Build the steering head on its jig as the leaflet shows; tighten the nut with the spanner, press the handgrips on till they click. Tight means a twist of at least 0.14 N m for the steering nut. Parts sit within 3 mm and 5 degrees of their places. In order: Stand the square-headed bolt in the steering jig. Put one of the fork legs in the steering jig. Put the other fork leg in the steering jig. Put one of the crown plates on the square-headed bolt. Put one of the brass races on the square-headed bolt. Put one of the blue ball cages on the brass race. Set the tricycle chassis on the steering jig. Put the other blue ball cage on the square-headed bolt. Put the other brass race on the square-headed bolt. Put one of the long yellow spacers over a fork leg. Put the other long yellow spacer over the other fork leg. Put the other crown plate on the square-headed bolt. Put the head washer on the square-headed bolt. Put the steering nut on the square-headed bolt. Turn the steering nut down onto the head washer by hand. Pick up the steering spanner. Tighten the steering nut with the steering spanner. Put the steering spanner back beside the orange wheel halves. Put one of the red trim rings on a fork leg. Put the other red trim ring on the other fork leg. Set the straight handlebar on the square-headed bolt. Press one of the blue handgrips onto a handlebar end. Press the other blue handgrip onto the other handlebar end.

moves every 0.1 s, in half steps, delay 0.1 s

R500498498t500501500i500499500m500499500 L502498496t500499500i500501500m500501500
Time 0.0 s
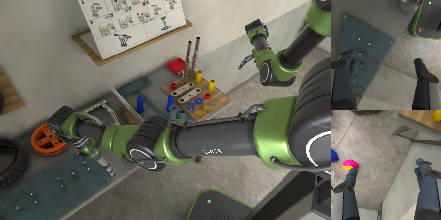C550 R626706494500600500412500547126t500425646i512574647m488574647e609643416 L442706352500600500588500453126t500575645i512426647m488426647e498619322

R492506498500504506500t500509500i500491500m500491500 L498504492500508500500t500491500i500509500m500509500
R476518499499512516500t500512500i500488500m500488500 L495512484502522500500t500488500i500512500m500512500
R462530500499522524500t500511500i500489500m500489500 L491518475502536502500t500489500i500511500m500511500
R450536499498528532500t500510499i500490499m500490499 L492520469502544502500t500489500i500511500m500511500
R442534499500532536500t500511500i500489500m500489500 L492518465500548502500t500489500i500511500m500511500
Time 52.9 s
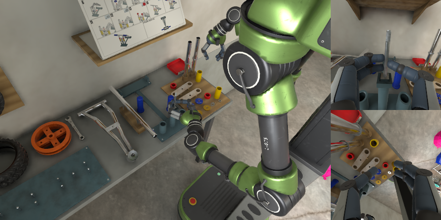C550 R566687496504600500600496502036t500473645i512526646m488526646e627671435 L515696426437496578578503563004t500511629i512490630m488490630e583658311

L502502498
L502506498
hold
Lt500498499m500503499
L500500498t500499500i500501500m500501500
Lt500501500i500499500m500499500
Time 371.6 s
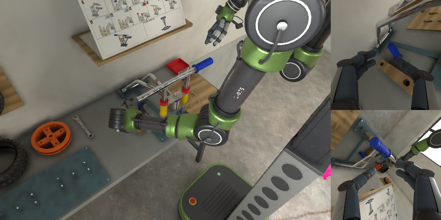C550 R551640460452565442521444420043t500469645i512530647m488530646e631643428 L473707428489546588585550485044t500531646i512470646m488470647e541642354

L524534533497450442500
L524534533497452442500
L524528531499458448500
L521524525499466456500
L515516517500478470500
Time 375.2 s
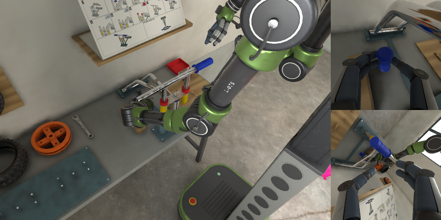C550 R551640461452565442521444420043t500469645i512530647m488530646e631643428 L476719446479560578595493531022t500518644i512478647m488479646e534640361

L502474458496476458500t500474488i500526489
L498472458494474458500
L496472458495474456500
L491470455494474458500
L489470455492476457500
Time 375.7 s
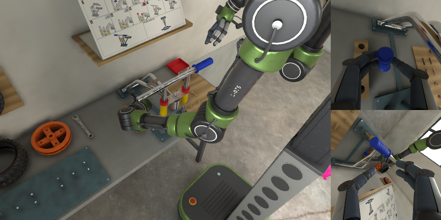C550 R551640460452565442521444420043t500469645i512530647m488530646e631643428 L476714437485568572582467548022t500518644i512479646m488479646e539642357

L487470453492474457500
L485468455490474457500
L483468453490474457500
L479468453488474459500
L477466451488474459500
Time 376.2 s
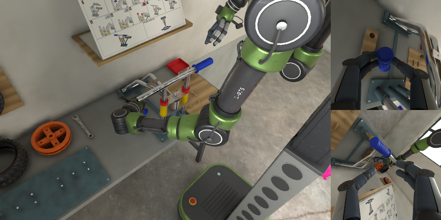C550 R551640460452565442521444420043t500469645i512530647m488530646e631643428 L473708428494575565559450563022t500518644i512479646m488479646e541642354

L477464451488474459500
L475462448486474459500
L475460448486474459500
L473458446486474461500
L473456446486474461500t500475489m500525490
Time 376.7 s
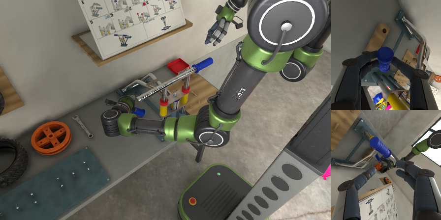C550 R551640460452565442521444420043t500469645i512530647m488530646e631643428 L468701417506581558530443576022t500518644i512479646m488479646e541642353

L473454444484472461500
L475450444484472461500
L475446442484472461500
L477442441484472461500
L479440441484472461500
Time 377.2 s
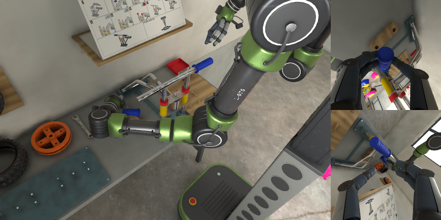C550 R551640460452565442521444420043t500469645i512530647m488530646e631643428 L462692406518584552499448585022t500519644i512479646m488480646e538642352

L483438439486470461500
L485434439486470463500
L490428437486470463500
L494424436484470463500
L498420434486470461500
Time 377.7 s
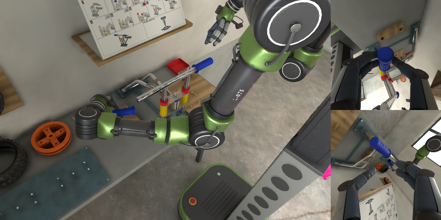C550 R551640460452565442521444420043t500469645i512530647m488530646e631643428 L459679393530582548468461586022t500519644i512479646m488480646e535641351

L504416434486470461500
L509416440488470463500
L517422449490474467500
L526444473493482478500
L532466498
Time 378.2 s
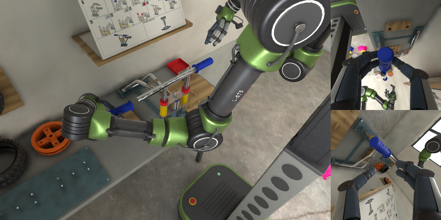C550 R551640460452565442521444420043t500469645i512530647m488530646e631643428 L460662381540577549443479580022t500519644i512479646m488480646e532640348

L528486508
hold
hold
hold
L502498500
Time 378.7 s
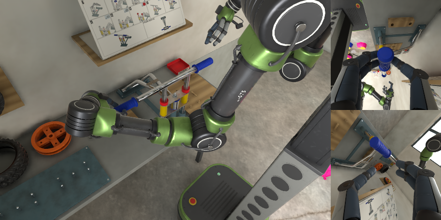C550 R551640460452565442521444420043t500469645i512530647m488530646e631643428 L464660382542577549441482579022t500519644i512479646m488480646e535641348

hold
hold
hold
L504496500
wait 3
L508500502500498496500
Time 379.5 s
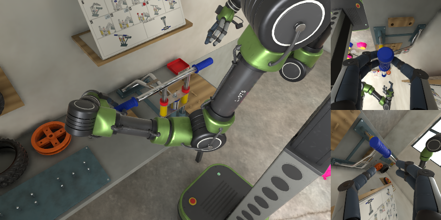C550 R551640460452565442521444420043t500469645i512530647m488530646e631643428 L464659382542577549441482579022t500519644i512479646m488480646e535641348

L512500505502498494500
L512500505
hold
L510500505
L512498507
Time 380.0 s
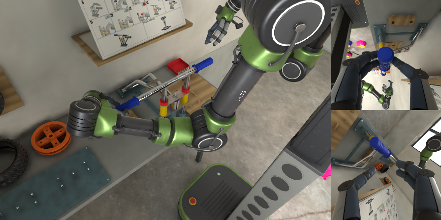C550 R551640460452565442521444420043t500469645i512530647m488530646e631643428 L465660383543575550440483578022t500519644i512479646m488480646e535641349

L516498509
L517498511
L517498511
L515498511
L512498507
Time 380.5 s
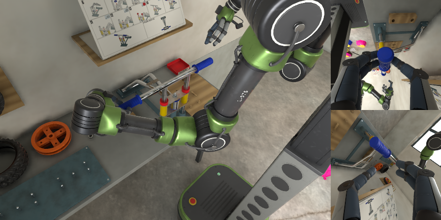C550 R551640460452565442521444420043t500469645i512530647m488530646e631643428 L468660385543575550440483578022t500519644i512479646m488480646e538642349

hold
hold
Lt500475490i500526489m500525489
hold
hold
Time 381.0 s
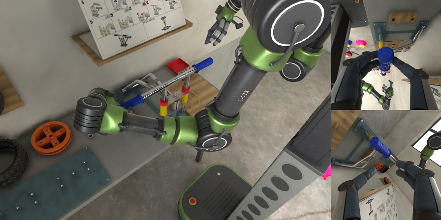C550 R551640460452565442521444420043t500469645i512530647m488530646e631643428 L469660386543575550440483578023t500520645i512480646m488480646e539642349

L515498511
L529498520t500473488i500524489m500523490
L542500530
L548498537
L552498539
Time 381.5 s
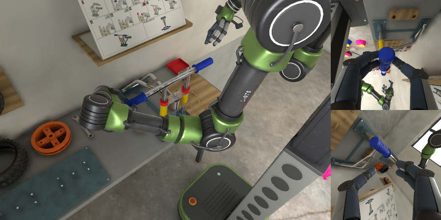C550 R551640460452566442521444420043t500469645i512530647m488530646e631643428 L473660389543575550440483578023t500521645i512481646m488481646e542642350

L552498539
L544498535
L536500528
L529500522
L525500517
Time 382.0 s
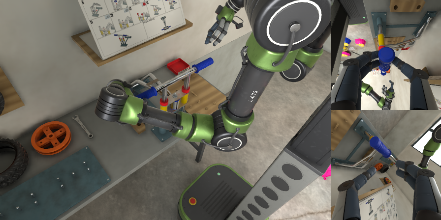C550 R551640460452565442521444420043t500469645i512530647m488530646e631643428 L482660396543575550440483578023t500521645i512481646m488481646e551643350

L523498515
L521498515
L521498515
L525500517
hold
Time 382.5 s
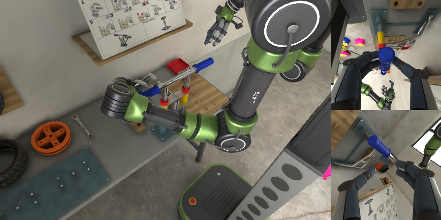C550 R550640460452566442521444420043t500469645i512530647m488530646e631643428 L484659398543575550439483578022t500520645i512481646m488481646e554643350

Lt500471485i500521492m500521492
hold
hold
L517504511
hold
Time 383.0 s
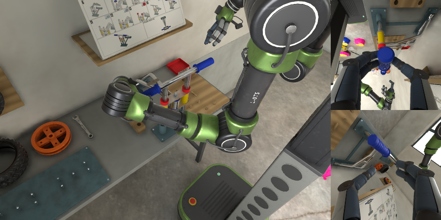C550 R550640460452566442521444420043t500469645i512530647m488530646e631643428 L485659399543575550439483578022t500519644i512480646m488480646e555643350

hold
L510506505
L502506498
L494506492
L491506487
L491504489
hold
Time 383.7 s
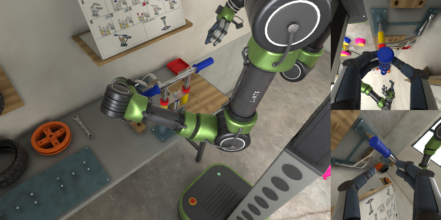C550 R551640461452565442521444420043t500469645i512530647m488530646e631643428 L484660398544575550440483578022t500519644i512479646m488480646e554643350

hold
hold
hold
hold
hold
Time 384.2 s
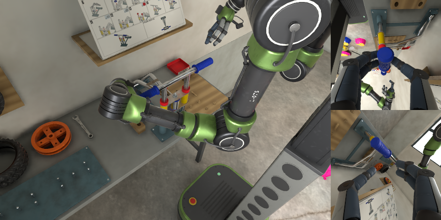C550 R551640461452565442521444420043t500469645i512530647m488530646e631643428 L483660398544575550440483578022t500519644i512479646m488480646e553643350

L504498500
L508498502
hold
L506500502t500479491i500518494m500518494
Lt500493497i500506498m500506498
Lt500501500i500499500m500499500
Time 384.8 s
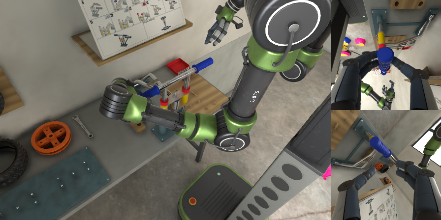C550 R551640460452565442521444420043t500469645i512530647m488530646e631643428 L484660398544575550440483578022t500519644i512479646m488480646e553643350

Lt500502500i500498500m500498500
Lt500502500i500497500m500497500
Lt500503500i500496500m500496500
Lt500507501i500494500m500494500
Lt500507501
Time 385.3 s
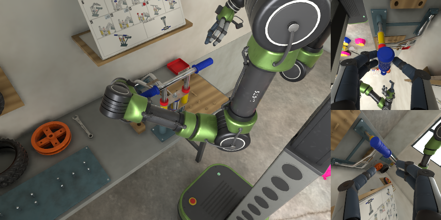C550 R551640460452565442521444420043t500469645i512530647m488530646e631643428 L484660398544575550440483578031t500523644i512475647m488475646e554643350

hold
hold
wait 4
L494486492
L487472481
L480458471
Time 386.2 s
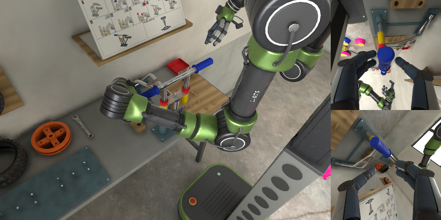C550 R551640460452565442521444420043t500469645i512530647m488530646e631643428 L484660398543575550440483578041t500529645i512471647m488471646e553643350

L476450463t500505500i500496500m500495500
L483450451t500510500i500491500m500491500
L493452444
L503462448
L508472458
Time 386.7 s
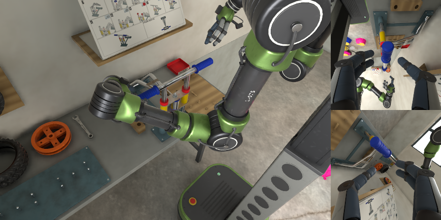C550 R551640460452565442521444420043t500469645i512530647m488530646e631643428 L480651390543575550440483578056t500537645i512464647m488464646e547643350

L509484475
L507492486
hold
hold
hold
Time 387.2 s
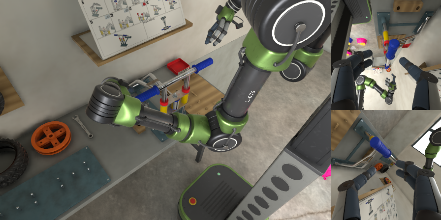C550 R551640460452565442521444420043t500469645i512530647m488530646e631643428 L481647385543575550440483578060t500539645i512462647m488463646e546643350

hold
hold
hold
hold
hold
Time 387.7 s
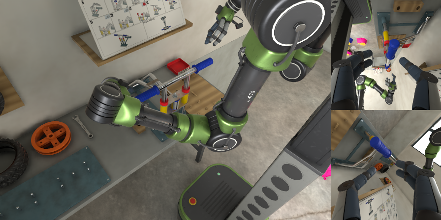C550 R551640460452565442521444420043t500469645i512530647m488530646e631643428 L480647385543575550440483578060t500539645i512462647m488463646e546643350

hold
hold
hold
hold
hold
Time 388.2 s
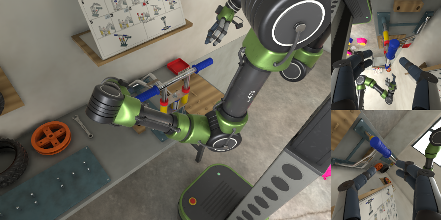C550 R551640460452565442521444420043t500469645i512530647m488530646e631643428 L480647385543575550440483578060t500539645i512462647m488463646e546643350

done
